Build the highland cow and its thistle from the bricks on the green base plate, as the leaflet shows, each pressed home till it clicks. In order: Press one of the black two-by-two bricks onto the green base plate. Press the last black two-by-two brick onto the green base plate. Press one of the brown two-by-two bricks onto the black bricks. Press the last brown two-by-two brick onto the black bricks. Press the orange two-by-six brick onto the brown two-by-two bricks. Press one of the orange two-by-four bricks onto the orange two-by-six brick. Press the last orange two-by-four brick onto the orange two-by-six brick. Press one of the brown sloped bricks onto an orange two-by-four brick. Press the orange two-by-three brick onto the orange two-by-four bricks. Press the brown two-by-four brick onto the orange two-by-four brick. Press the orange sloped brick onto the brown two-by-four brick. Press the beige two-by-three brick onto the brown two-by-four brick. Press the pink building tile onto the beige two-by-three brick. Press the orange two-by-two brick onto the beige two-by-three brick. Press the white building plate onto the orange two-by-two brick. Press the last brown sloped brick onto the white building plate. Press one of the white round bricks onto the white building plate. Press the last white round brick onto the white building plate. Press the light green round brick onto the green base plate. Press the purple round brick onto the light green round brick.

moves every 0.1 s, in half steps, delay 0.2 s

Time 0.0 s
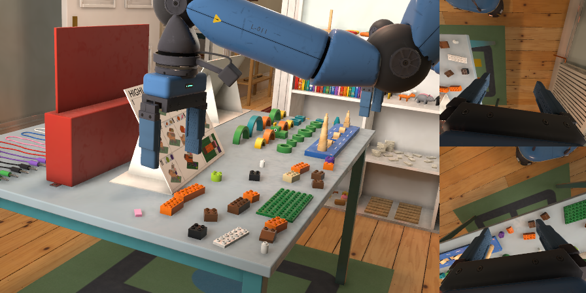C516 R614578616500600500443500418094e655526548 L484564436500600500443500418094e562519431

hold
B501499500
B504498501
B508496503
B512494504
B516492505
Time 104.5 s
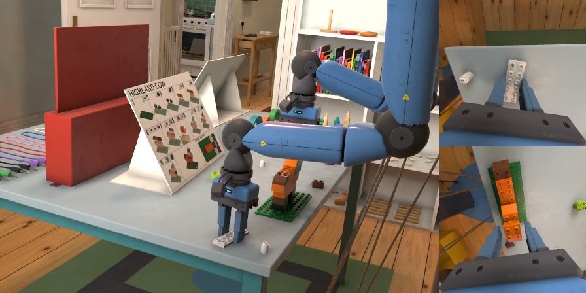C516 R554599569500600500409500542049e632558580 L513631505500600500420500560031e588557480

R500484500 L501484499
R501468504 L501462501500504500500
R501456526498494504500 L505436506500518500500
R503456551500488506500 L512416516499536499500
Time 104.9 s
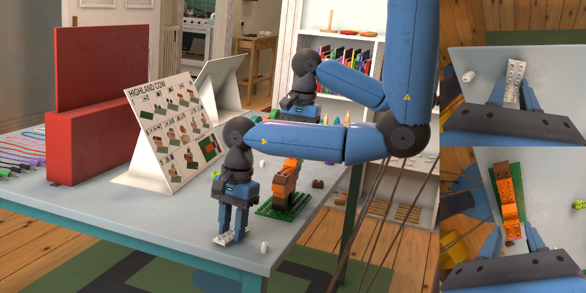C516 R554597569500600500409500542049e632558580 L513628505500600500420500560031e588557480

R508492578501486501500 L525406540499546499500
R510534598500482494500 L538410560500550500500
R511556605500480494500 L551428578501552499500
R511564603503482497500 L557444591500554497500
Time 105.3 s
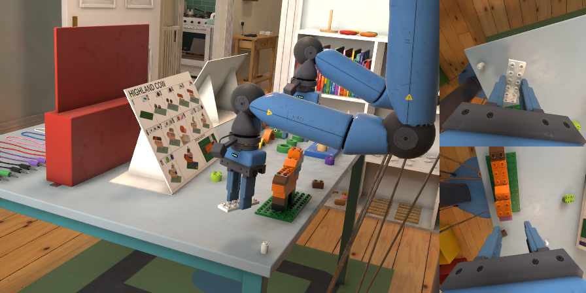C516 R555592582498600499406498534049e633558579 L517610511499600500439500579031e590557479

R510570598503482500500 L561460598500554497500
R509570597503480500500 L564470601501552499500
R509564591503482500500 L567474601501552499500
R508556581503484500500 L567476604501554499500
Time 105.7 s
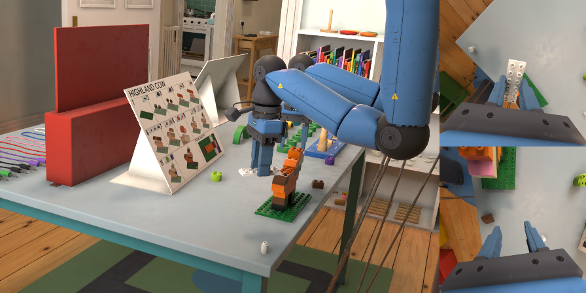C516 R557607605500600499402500520049e632558578 L530598531500600499475501597031e586557476

R505542560503488500500 L565478603501554499500
R504528537503492500500 L565478603501552499500
R502514517 L561480595501548499500
R501504504 L554484584503542500500
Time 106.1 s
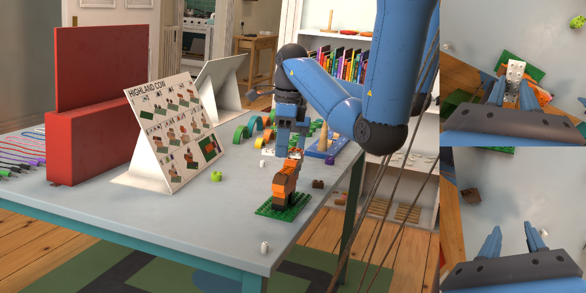C516 R559617620500600499400500509049e628558579 L544593553499600500515501599031e579558483

L538498557501530499500
R500498500500500500500 L522510531500516497500
L508510512499506499500
hold
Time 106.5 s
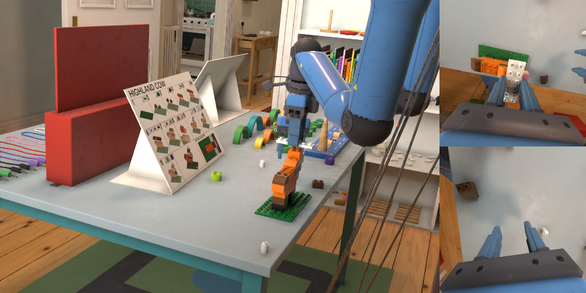C516 R559618621500600500400500508049e627558579 L553591568499600500541500591031e575557494

hold
hold
L500504500
L501510499
L501510499
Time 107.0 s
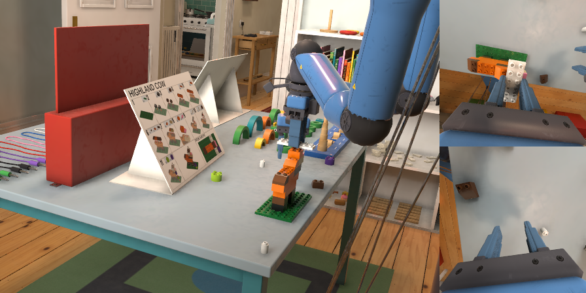C516 R559618621500600500400500508049e627558579 L554592569500600500542500591031e575557496

L500506500
L500506500
L500508500
L500512500
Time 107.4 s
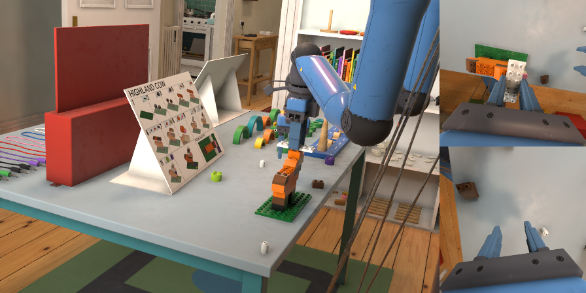C516 R559618621500600500400500508049e627558579 L554594569500600500542500591031e575557495

L500516500
hold
L500512500
hold
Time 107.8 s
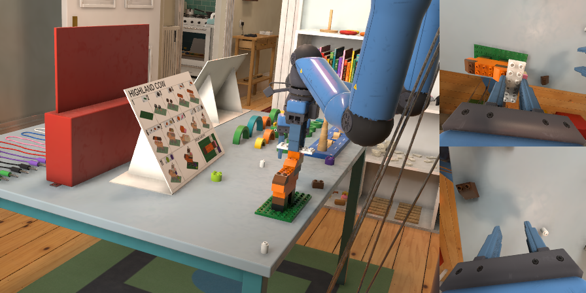C516 R559618621500600500400500508049e627558579 L554595569500600500542500591031e575557495

hold
L499506499500500500508
L499500499500500500518
hold
L500500500
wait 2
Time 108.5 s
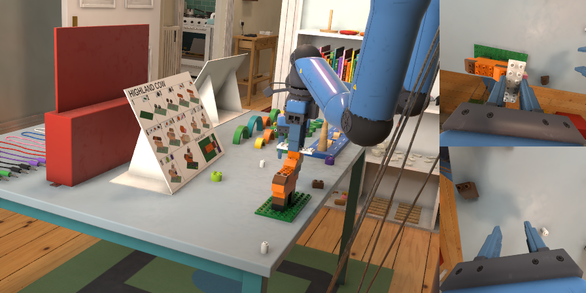C516 R559618621500600500400500508049e627558579 L554595569500600500542501591031e575557495

hold
hold
hold
L500484500
R501500499500500500503 L499468496503498500500
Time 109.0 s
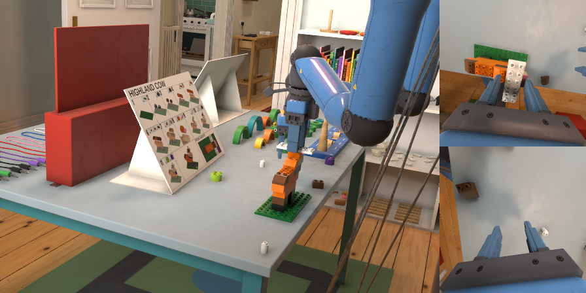C516 R559618621500600500400500508049e627558579 L554595569500600500542501591049e575557495

R508496490 L489458475508486500500
R517490477 L473462449513474502500
R531482459 L460490423504462502500
R544478442 L453520403495454497500
